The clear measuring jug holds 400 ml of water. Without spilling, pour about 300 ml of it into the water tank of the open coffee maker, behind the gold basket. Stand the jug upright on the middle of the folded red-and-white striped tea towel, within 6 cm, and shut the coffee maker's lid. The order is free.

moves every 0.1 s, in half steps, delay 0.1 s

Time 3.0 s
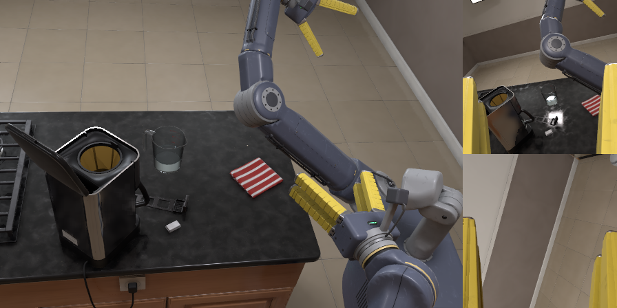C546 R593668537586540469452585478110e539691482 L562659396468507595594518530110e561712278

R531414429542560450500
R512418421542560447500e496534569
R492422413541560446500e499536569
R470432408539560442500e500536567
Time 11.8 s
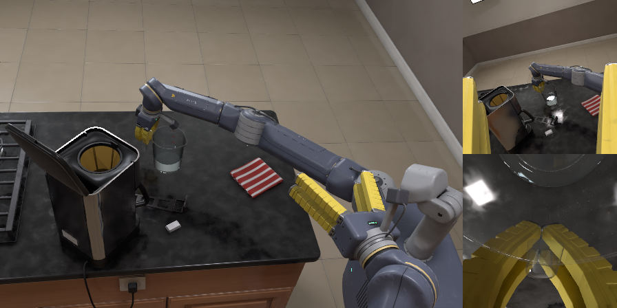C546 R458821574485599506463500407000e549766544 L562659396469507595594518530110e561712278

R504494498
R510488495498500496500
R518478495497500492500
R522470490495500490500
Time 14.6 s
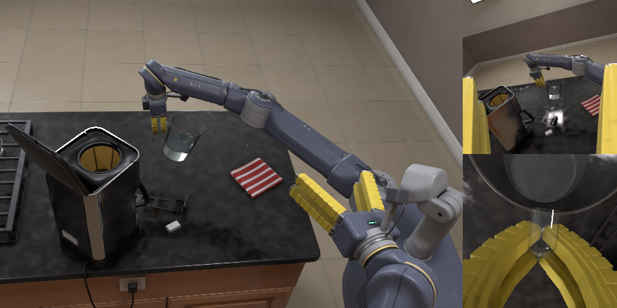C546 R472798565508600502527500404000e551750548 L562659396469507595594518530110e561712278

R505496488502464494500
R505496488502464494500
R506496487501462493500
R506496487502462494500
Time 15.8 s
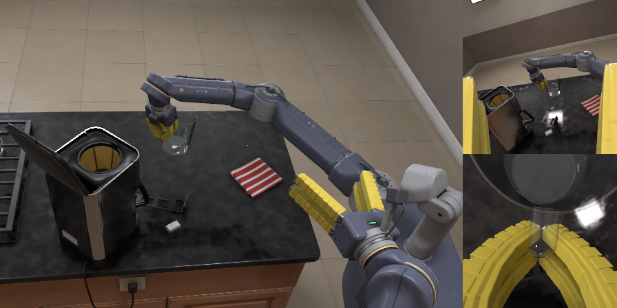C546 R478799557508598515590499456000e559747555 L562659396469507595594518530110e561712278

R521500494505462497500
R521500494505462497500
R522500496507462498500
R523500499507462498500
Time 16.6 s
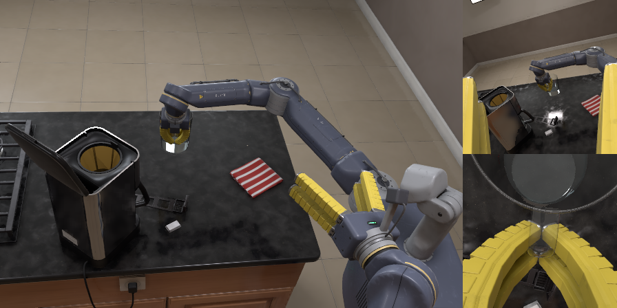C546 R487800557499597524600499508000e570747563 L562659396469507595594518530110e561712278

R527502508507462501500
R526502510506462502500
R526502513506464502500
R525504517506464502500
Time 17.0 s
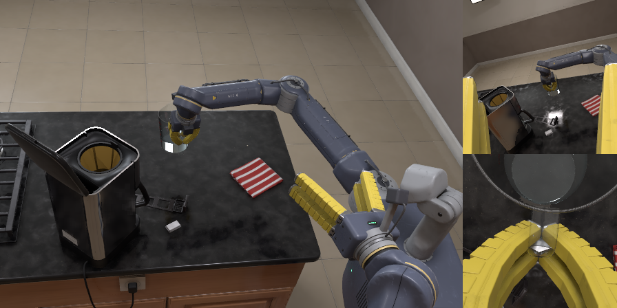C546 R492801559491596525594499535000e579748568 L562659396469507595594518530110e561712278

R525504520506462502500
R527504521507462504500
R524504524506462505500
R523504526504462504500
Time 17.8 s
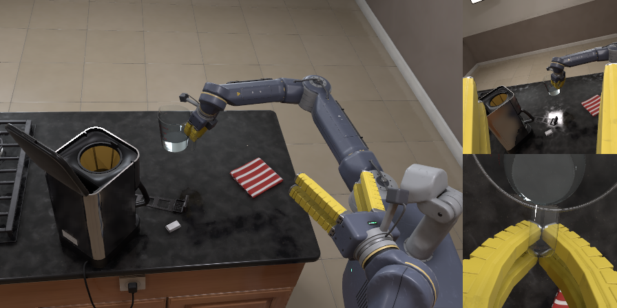C546 R502805570475595519558499582000e602752577 L562659396469507595594518530110e561712278

R512506538503462505500
R511508539502462504500
R508510542502462504500
R506514545502462504500
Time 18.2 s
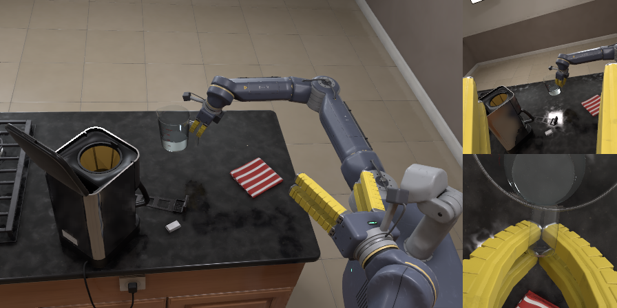C546 R505807577470594512535499594000e608752579 L562659396469507595594518530110e561712278

R503516545500464503500
R500522540501468501500
R499524534503474503500
R500524524502482504500
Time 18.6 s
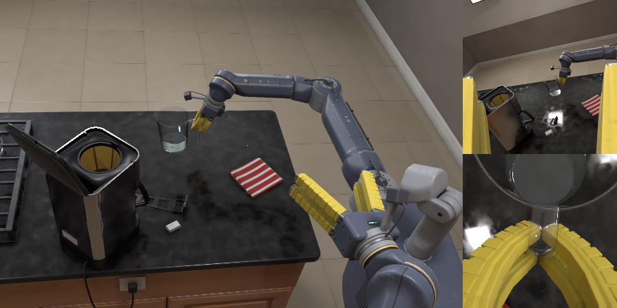C546 R505812586468595504511499599000e610753579 L562659396468507595594518530110e561712278

R501522517500488503500
R503520508
R507518504500496503500
R510516501
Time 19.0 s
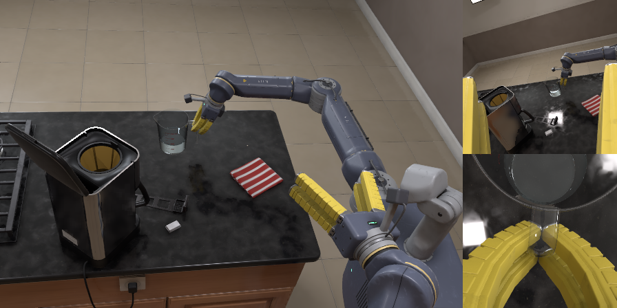C546 R505817589467594502503499600000e610754579 L562659396468507595594518530110e561712278

R509512502
R503506500
hold
R500504500499500499500
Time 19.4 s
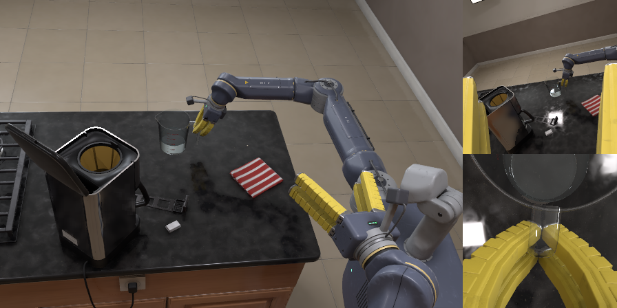C546 R506819589466594501502499600000e612755579 L562659396468507595594518530110e561712278

R500504500
hold
R500500500500500500540
R500500500500500500540
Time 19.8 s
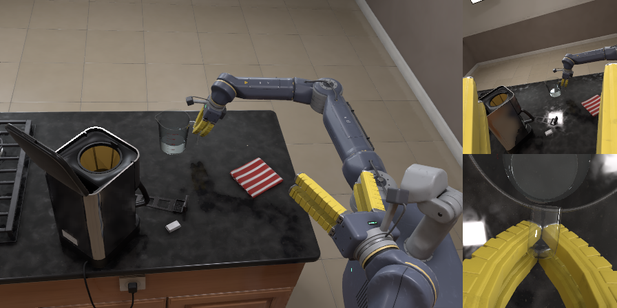C546 R506820589466594501502500600000e612755579 L562659396469507595594518530110e561712278

R500500500500500500540
R500500500500500500540
R500500500500500500540
R500500500500500500540
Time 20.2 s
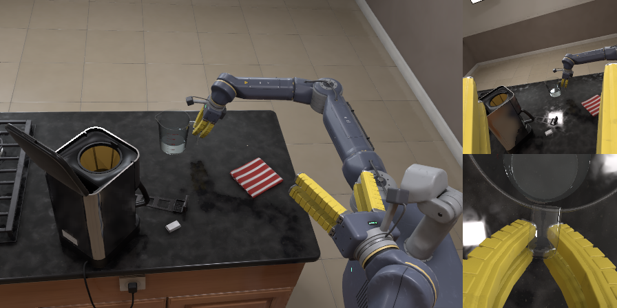C546 R506820589466594501502500600016e612755579 L562659396469507595594518530110e561712278

hold
hold
hold
hold
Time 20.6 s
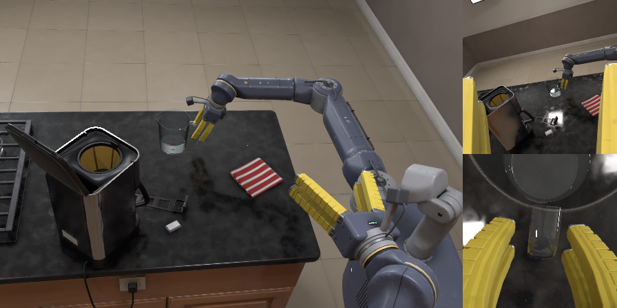C546 R506820589466594501502500600050e612755579 L562659396469507595594518530110e561712278

hold
R500500500499500504500
R500500500499500510500
R500502500501500517500
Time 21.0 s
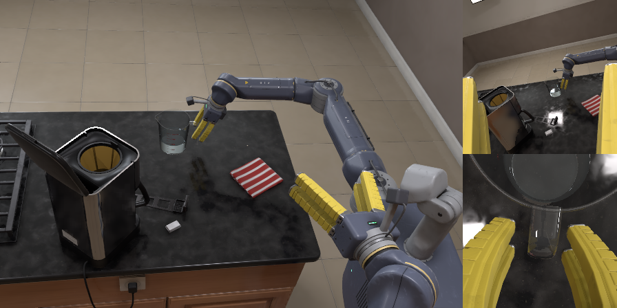C546 R506820589463593500502500600050e613755580 L562659396469507595594518530110e561712278

R499502499501500523500
R499502501502500531500
R497502500499498537500
R497502500499498537500
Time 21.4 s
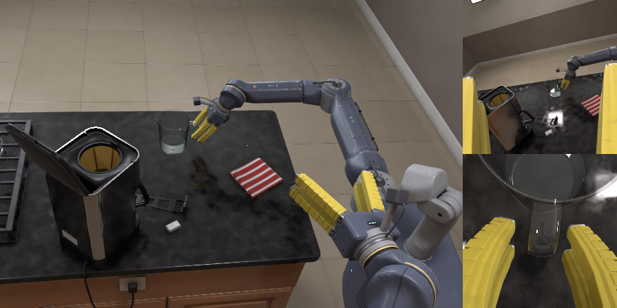C546 R506820589448585501502499600050e620755580 L562659396469507595594518530110e561712278

R497500500501500538500
R496500502501500538500
R494500500500500540500e535506499
R494502500499500537500e527510500
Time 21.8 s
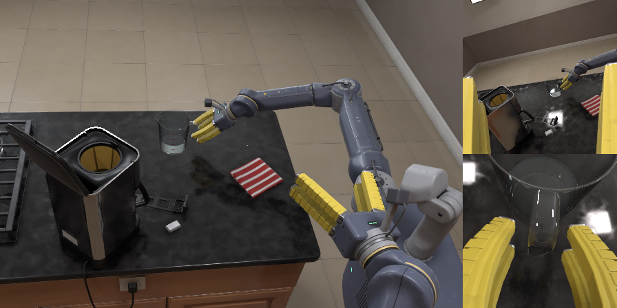C546 R505820589425566501501500600050e631755581 L562659396469507595594518530110e561712278

R494498500499500537500
R497498500500500527500
R497500500501500517500
R496500499499498513500
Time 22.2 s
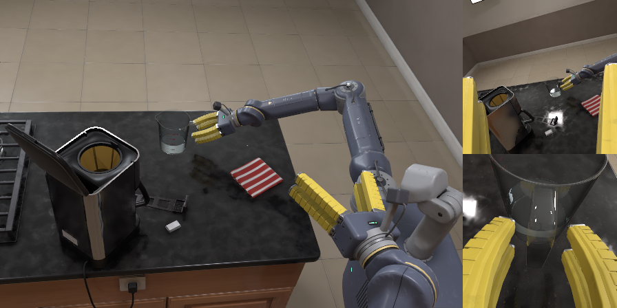C546 R504820590413550501502500600050e634756581 L562659396469507595594518530110e561712278

R499498501501500511500e508516499
R500498503501500511500e515528498
R497496500501500511500e515536498
R499502499501500511500e514538496
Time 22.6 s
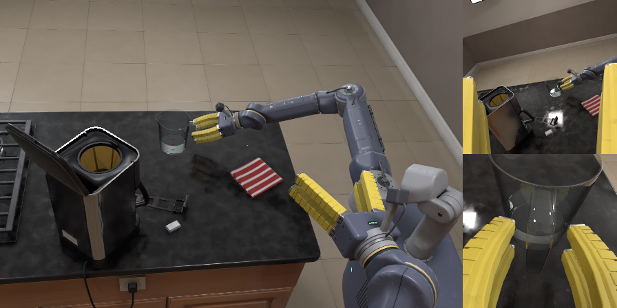C546 R504820590410543501501500600050e635759581 L562659396469507595594518530110e561712278

R497500500499500513500
R497500500501500514500
R495502493499498513500e510536495
R494500489498496514500e499514499
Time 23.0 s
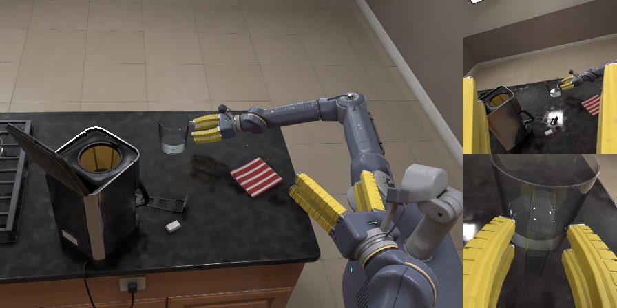C546 R503820589406533501501500600050e638769580 L562659396469507595594518530110e561712278

R496498496500500516500e490492502
R495498506501502523500e472468505
R492498506502502531500e448454507
R489498504501502533500e434456505
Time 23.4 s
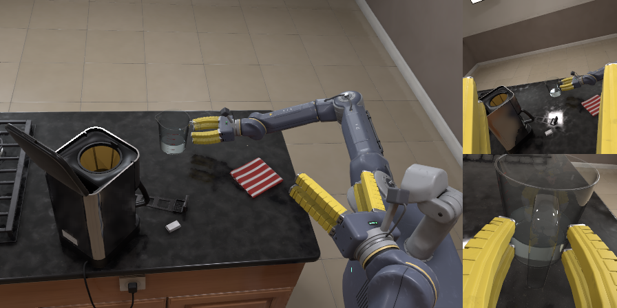C546 R501820589402518500500500600050e632763580 L562659396468507595594518530110e561712278

R490496502500502530500
R493496499501500523500
R496496499501500514500
R499498499501500508500
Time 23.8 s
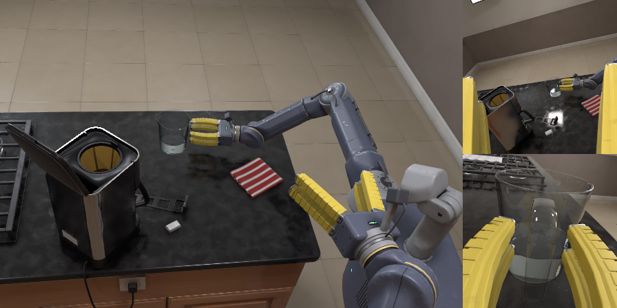C546 R500819589400503501501500600050e623759581 L562659396468507595594518530110e561712278

hold
R499500499
R499500499500500500460
R500500500500500500460
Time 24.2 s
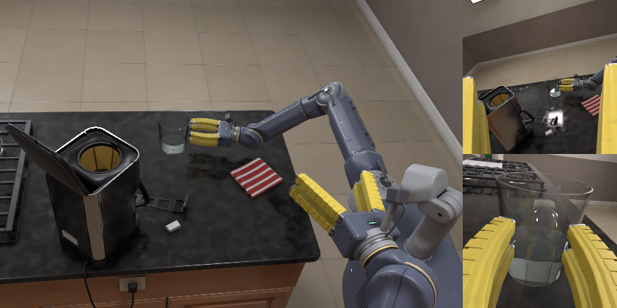C546 R500819589400500501501500600050e620759580 L562659396468507595594518530110e561712278

R500500500500500500460
hold
R500500500
R500500500500500500460
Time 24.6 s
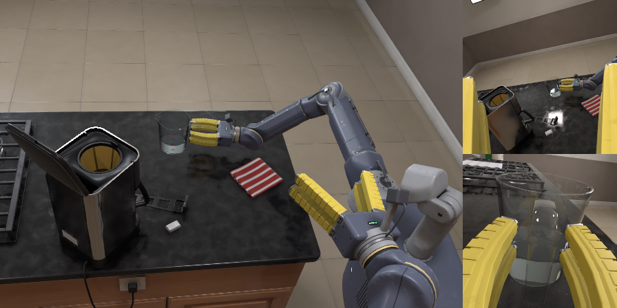C546 R500819589400500501501500600041e620759580 L562659396469507595594518530110e561712278

R500500500500500500465
hold
hold
hold
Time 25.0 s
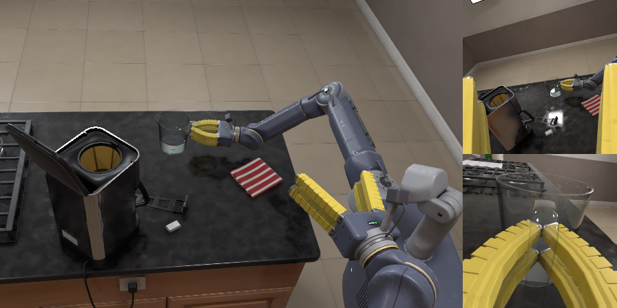C546 R500819589400500501501500600000e620759580 L562659396469507595594518530110e561712278

hold
hold
R497494500
R493488502499500504500
R487478502499500510500
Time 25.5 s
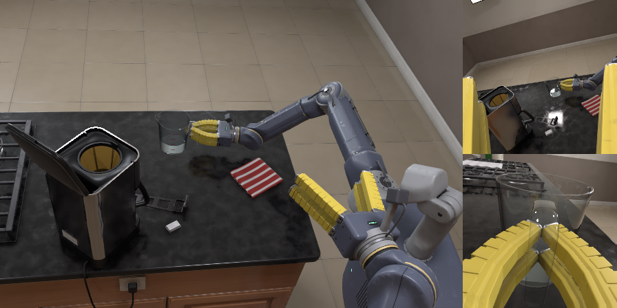C546 R500819589400500501501500600000e620759580 L562659396469507595594518530110e561712278

R480474501501500511500
R482476500501500511500
Re490504499
hold
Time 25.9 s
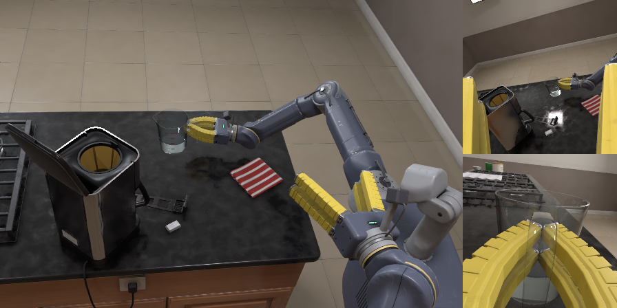C546 R496814590400493501501500600000e616758580 L562659396468507595594518530110e561712278

R501500501
hold
hold
R492492501500500506500
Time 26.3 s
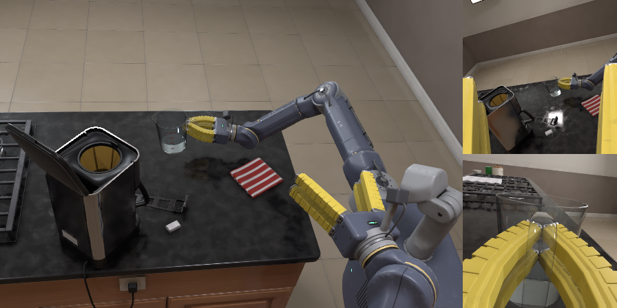C546 R496814590400492501501500600000e617759580 L562659396468507595594518530110e561712278

R484484500499500513500
R480478498501502514500
R483478498501502514500
R490478499
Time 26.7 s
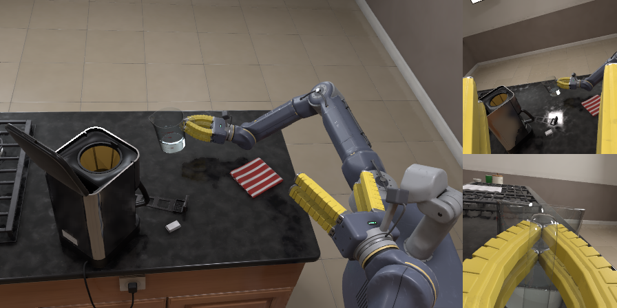C546 R493811590401486501501500600000e613759579 L562659396468507595594518530110e561712278

R496476499
R500474500
R500474500
R500476500
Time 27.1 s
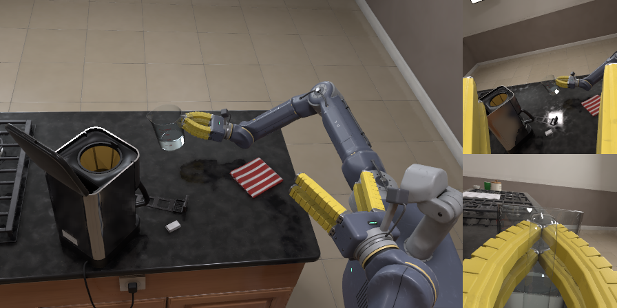C546 R492807589402483502502500600000e613758580 L562659396469507595594518530110e561712278

R500476500
R500476500
R500478500500500506500
R500478500
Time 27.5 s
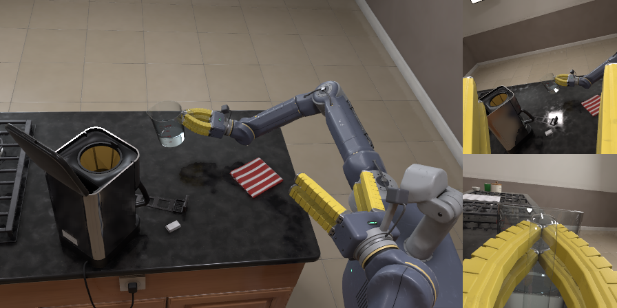C546 R492802590402483502502500600000e617758580 L562659396469507595594518530110e561712278

R500480500
R501486499
R501492499
R500496500
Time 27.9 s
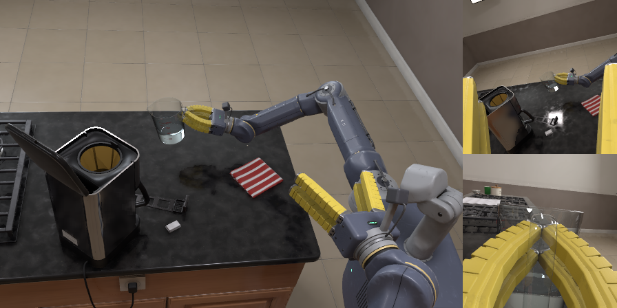C546 R492799589402481502502500600000e619758580 L562659396469507595594518530110e561712278

hold
hold
hold
R499492499
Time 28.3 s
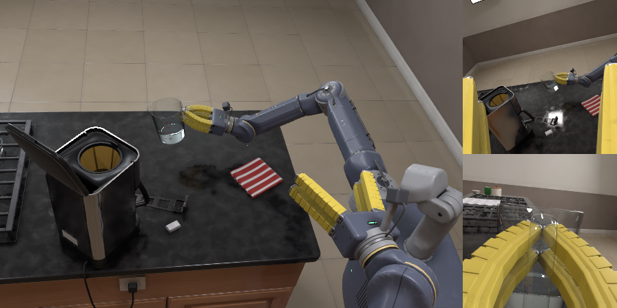C546 R492799590402481502502500600000e619758580 L562659396469507595594518530110e561712278

R500484497
R498470490
R496460483500502503500
R491448471500506503500
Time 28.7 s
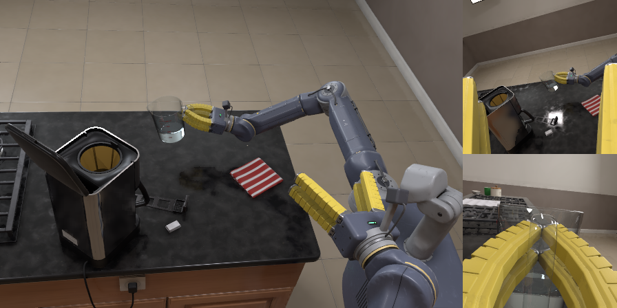C546 R492795588402482502502500600000e622758581 L562659396469507595594518530110e561712278

R492440461500506503500
R490430448499506501500
R492424440499506501500
R492420431500506503500
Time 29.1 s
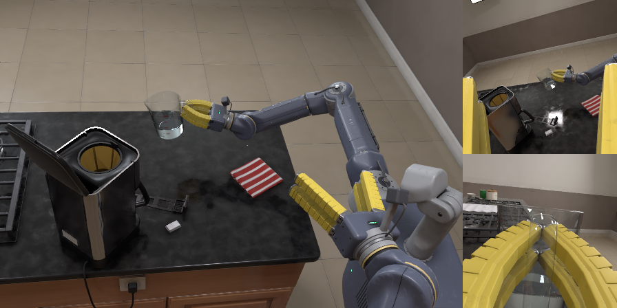C546 R490783580402482507507500600000e627758581 L562659396469507595594518530110e561712278

R493420430500506503500
R494420428500504500500
R498420426500502500500
R501420426500502500500
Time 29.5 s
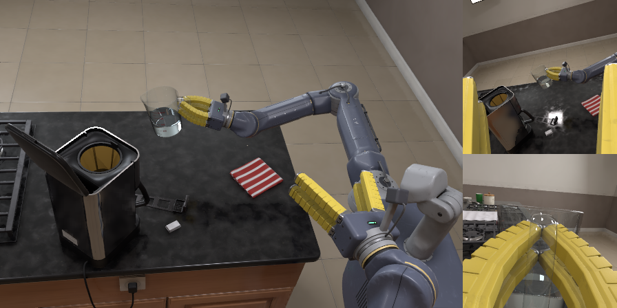C546 R489768566402484511511501599000e628757581 L562659396469507595594518530110e561712278

R498422426500502500500
R500424425500500497500
R501424423500498497500
R502424422500498497500
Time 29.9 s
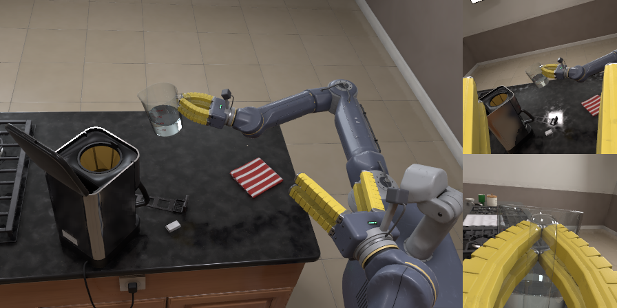C546 R489753551402487513513500599000e624755581 L562659396469507595594518530110e561712278

R502426422500496497500
R501428421498496496500
R501428421498496496500
R499430416498494493500
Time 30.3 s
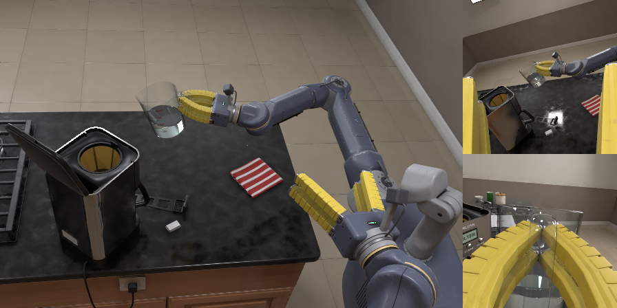C546 R489737534401492511511500599000e616751580 L562659396469507595594518530110e561712278

R498434415498494493500
R495436412498494493500
R490440411499494492500
R487446409501494490500
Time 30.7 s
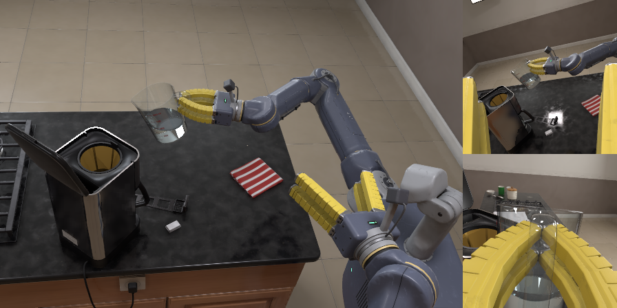C546 R489724516400500507507501600000e602743577 L562659396469507595594518530110e561712278

R483450408499494489500
R477458405498494487500e421428451
R470466404499494486500
R465474407499494486500
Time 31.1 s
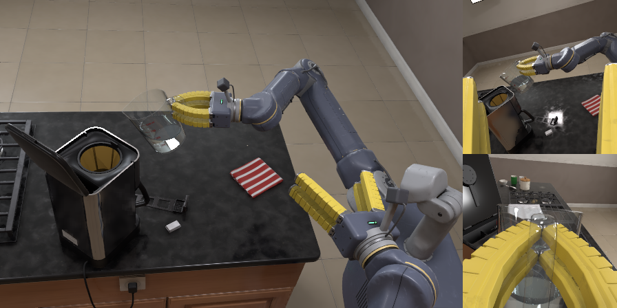C546 R485714497401511503503500600000e584729568 L562659396468507595594518530110e561712278

R458484412500496484500
R456492423501498487500
R458498433499500489500
R460504449499500489500
